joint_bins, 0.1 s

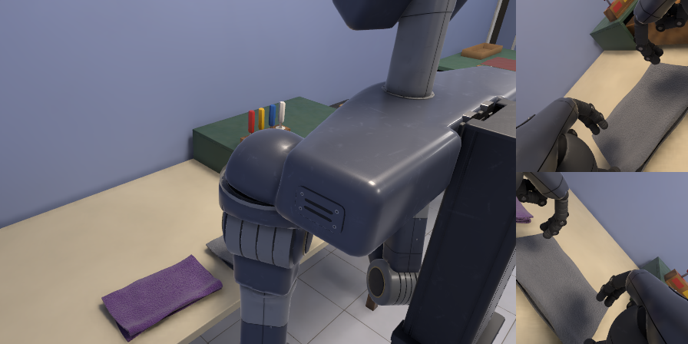R joints 60 -18 -27 121 30 -72 -57, 392 -241 869, 23 0 -97, 93 30 22, 52, tips 15 13 124, 23 80 125, 6 81 125, -10 41 66, -21 39 59. L joints -65 4 12 104 -32 -69 34, 393 -65 867, 23 1 -97, -93 31 -21, 53, tips 15 -13 124, 24 -80 126, 6 -81 126, -9 -40 66, -21 -39 59. Torso joints 613. Base. Camera -196 531 1538, 60 -64 -49, -71 -70 4

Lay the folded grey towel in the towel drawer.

123 152 116 124 121 110 157 139 128 128 128 128 128 128 128 128 128 128 128 128 128 128 128 134 141 133 124 139 115 114 140 128 128 128 128 128 128 128 128 128 128 128 128 128 128 128 128 128 128 128
